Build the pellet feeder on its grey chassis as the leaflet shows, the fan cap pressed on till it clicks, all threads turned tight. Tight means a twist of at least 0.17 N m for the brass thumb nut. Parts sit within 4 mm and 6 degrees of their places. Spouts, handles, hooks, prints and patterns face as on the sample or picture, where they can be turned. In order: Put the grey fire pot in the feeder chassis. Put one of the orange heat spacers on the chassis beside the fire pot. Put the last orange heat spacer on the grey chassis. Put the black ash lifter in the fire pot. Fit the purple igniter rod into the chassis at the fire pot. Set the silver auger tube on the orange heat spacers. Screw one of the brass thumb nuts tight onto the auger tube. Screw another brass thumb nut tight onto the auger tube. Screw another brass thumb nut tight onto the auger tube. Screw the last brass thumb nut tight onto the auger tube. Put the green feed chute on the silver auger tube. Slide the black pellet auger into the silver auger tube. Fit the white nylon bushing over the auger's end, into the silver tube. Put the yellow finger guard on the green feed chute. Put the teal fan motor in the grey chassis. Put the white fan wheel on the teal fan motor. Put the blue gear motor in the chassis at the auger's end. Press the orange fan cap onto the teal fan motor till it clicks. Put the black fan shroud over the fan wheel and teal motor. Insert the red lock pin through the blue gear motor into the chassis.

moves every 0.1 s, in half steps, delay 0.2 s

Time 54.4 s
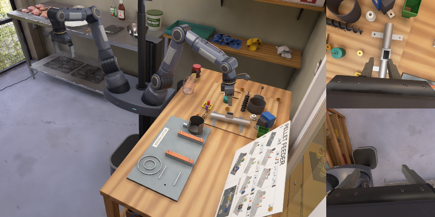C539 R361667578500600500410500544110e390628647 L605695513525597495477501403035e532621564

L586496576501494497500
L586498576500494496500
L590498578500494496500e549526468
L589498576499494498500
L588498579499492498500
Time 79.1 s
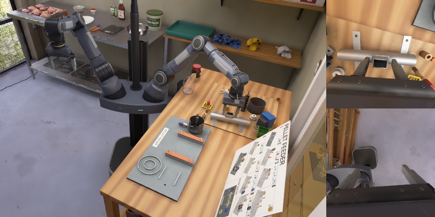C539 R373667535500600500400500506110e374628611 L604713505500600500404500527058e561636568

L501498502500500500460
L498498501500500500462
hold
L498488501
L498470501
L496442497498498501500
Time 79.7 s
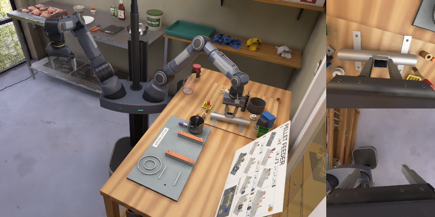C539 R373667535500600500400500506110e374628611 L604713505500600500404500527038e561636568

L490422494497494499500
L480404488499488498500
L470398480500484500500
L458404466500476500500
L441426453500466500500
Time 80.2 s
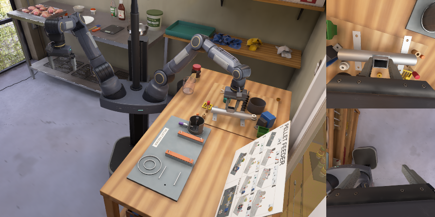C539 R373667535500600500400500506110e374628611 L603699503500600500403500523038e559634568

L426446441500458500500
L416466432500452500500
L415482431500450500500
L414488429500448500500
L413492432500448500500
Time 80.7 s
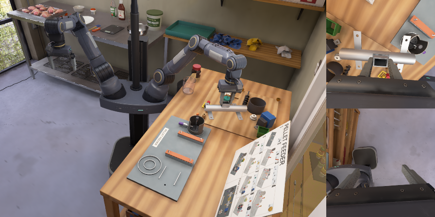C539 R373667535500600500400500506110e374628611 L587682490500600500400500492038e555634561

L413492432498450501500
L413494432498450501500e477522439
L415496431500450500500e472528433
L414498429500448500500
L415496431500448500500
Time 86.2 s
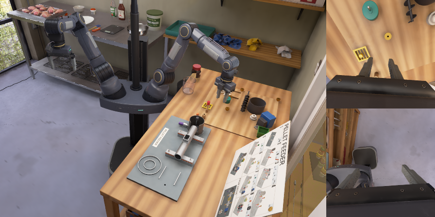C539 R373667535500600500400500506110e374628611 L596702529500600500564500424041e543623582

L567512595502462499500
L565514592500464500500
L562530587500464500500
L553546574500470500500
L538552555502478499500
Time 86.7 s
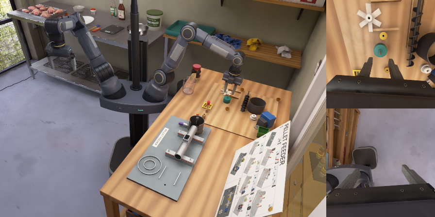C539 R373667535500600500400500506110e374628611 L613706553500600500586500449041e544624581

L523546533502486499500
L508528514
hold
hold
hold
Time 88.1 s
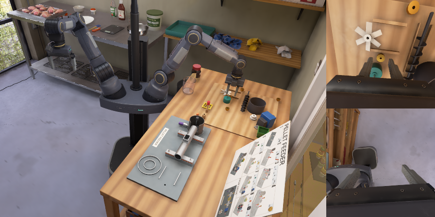C539 R373667535500600500400500506110e374628611 L620717563500600501592500462041e550627577

L498516501
hold
hold
hold
L500498500500500500460
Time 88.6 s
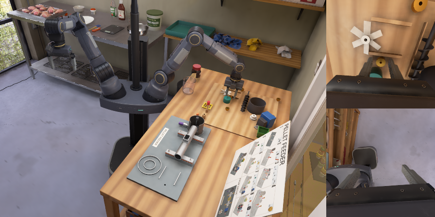C539 R373667535500600500400500506110e374628611 L620722563500600499592500462041e552628576

hold
hold
L499500503
hold
hold
L498488501
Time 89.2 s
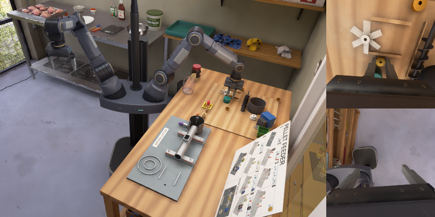C539 R373667535500600500400500506110e374628611 L621722563500600499592500462023e552628576

L498468501
L500442500
L499420503
L499416503
L498430501
L498458501
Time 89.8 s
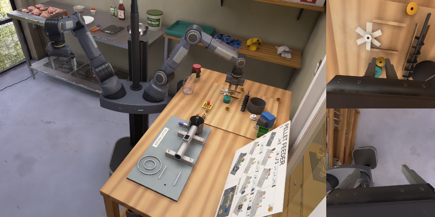C539 R373667535500600500400500506110e374628611 L621712563500600500592500462023e549626578

L500480500
hold
hold
hold
B502500495
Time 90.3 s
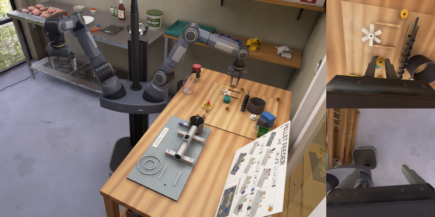C539 R373667535500600500400500506110e374628611 L620702563500600500592500462023e546625580

B509499481
B519497463
B526496448
B528496443
B525496449
B517497465
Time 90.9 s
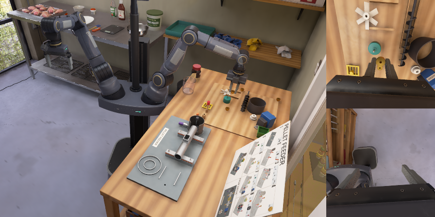C539 R366667538500600500401500515110e373628612 L615702543500600499589500454023e543625566

B508499483
B507501484
B514501471
B523501454
B527501446
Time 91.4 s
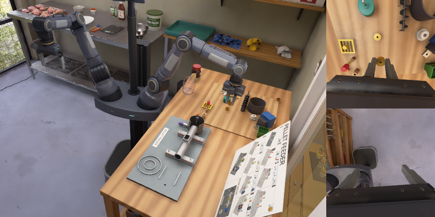C539 R357667542500600500404500527110e373629615 L605702518500600499583500444023e536625549

B527502447
B521501457
B512501476
hold
hold
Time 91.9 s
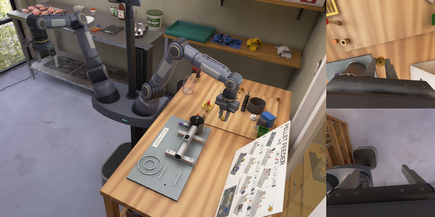C539 R347668546500600500409500542110e375628617 L587702481500600500572500431023e525625525

hold
hold
hold
hold
hold
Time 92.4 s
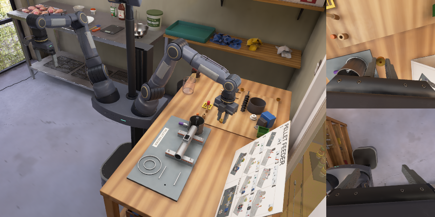C539 R346667548500600500410500544110e376628617 L586702479500600500571500430023e524625523

L483498491500488500500
L464496477500474500500
L443494459500460500500
L429494451500450500500
L420492444500444500500
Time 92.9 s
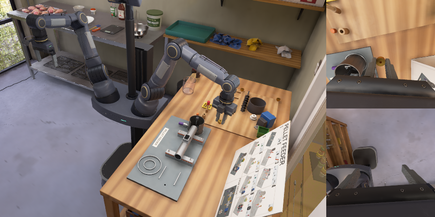C539 R346667548500600500410500544110e376628617 L583702477500600500577500436023e523625524

L420496444500442500500
L427512447500446500500
L439530456500454500500
L463540475500472500500
L483540491
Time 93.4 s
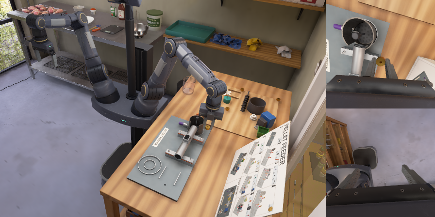C539 R346667548500600500410500544110e376628617 L564702463500600500597500477023e521624525

L497524499498496501500
hold
hold
hold
L501498502499488498500
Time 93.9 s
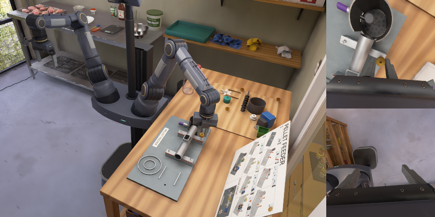C539 R346667548500600500410500544110e376628617 L559709459500600499600500490023e522624523

L501500502499474498500
L499500503500460500500
L499500503500454500500
L501502502500458500500
L502504503499468498500
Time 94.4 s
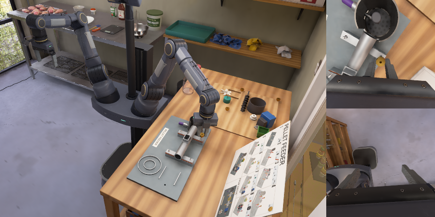C539 R346667548500600500410500544110e376628617 L559710459501600499600500506023e522624523

L501508502498482501500
L499512503
L499516503500500500500
L499516503
L499510503
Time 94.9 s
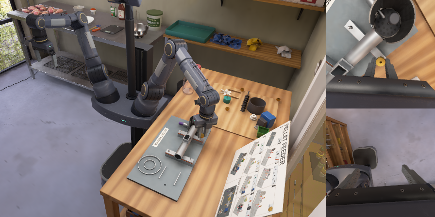C539 R346667548500600500410500544110e376628617 L559711459500600499595500530023e522624523

hold
hold
L499502503500548500500
L499502503500594500500
L499502503500620500500
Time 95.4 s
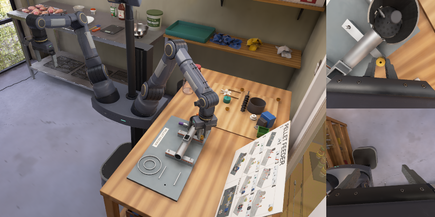C539 R346667548500600500410500544110e376628617 L559713459501600499595499530023e522625522

L499502503500622500500
L499502503500622500500
L499502503500626500500
L500502504500624500500
L500502504500624500500
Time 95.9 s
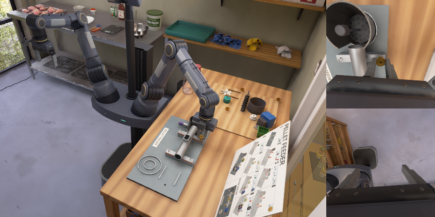C539 R346667548500600500410500544110e376628617 L559713459500600498580499440023e522625522

L500502504500624500500
L500502504500624500500
L500502504500624500500
L500502504500622500500
L500502504500620500500
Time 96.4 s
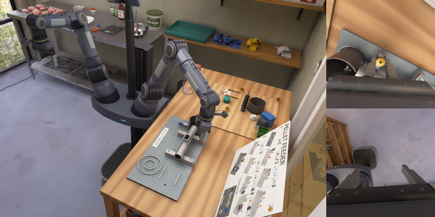C539 R346667548500600500410500544110e376628617 L559713459499600499485499401023e522625522

L500502504500622500500
L500502504501622502500
L500502504502622499500
L500502504502622499500
L502502503500626500500
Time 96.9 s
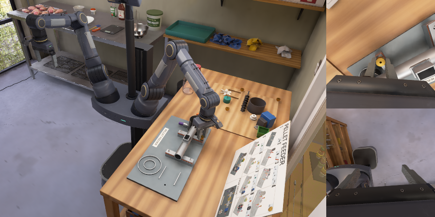C539 R346667548500600500410500544110e376628617 L559714460499600501406499465023e523625522

L502502503500624500500
L502502503500622500500
L499502503502622499500
L499502503502624499500
L499502503500622500500
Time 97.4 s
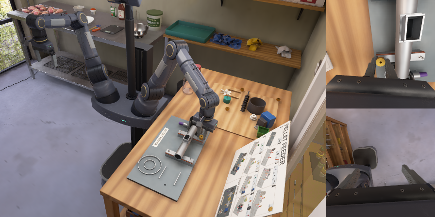C539 R346667548500600500410500544110e376628617 L559714460500600501424500565023e523625522

L499502503501622502500
L499502503501622502500
L499502503500618500510
L499502503500584500509
L499502503500544500500
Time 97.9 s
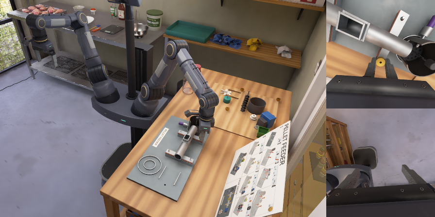C539 R346667548500600500410500544110e376628617 L559714459501600500521500598023e523625522

L499502503500520500500
L501498502500516500500
L501498502500516500500
L500498500500516500500
L498500501500516500500
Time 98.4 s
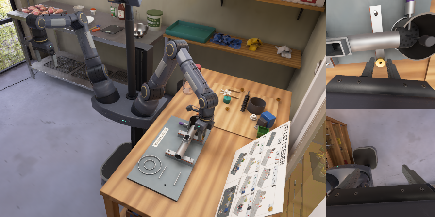C539 R346667548500600500410500544110e376628617 L559714460502600499560500580032e523625523

L499498503500516500500
L499498503500516500500
L501498502500516500500
L501500502500516500500
L501500502500514500500
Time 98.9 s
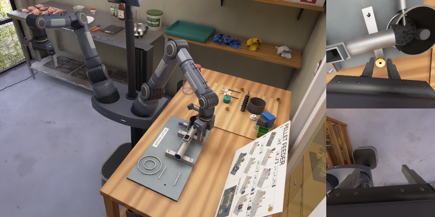C539 R346667548500600500410500544110e376628617 L559714460501600499571499571032e523625523

L498498501500514500500
L498500501500516500500e510502506
L501500502500516500500e520504512
L502500503500512500500
hold
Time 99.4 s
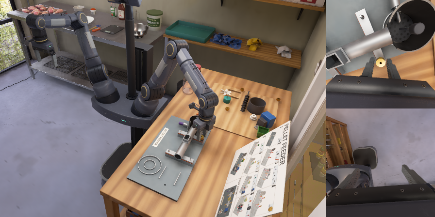C539 R346667548500600500410500544110e376628617 L559714459501600499580499560032e524625523

L497498499498482501500
L501498502500434500500
L501498502500398500500
L501498502500382500500e505504502
L499498503500382500500
